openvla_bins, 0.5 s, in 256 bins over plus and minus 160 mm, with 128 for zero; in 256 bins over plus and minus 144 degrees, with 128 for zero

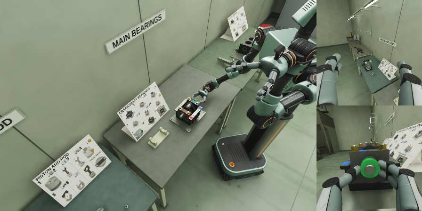R 322 -40 1571, -66 60 -45, -75 -47 46, 37, tips 0 -27 145, 12 27 146, -12 27 146. L 286 -81 613, -89 45 -8, -39 -65 65, 126, tips 0 75 145, 12 -74 147, -12 -74 147. Base. Camera 1315, -7 -64 -77

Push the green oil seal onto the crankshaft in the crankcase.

122 134 124 128 128 128 44 128 128 128 128 128 128 128 128 128 128 128 128 128 128 128 255 128 128 128 128 128 128 128 128 128 128 128 128
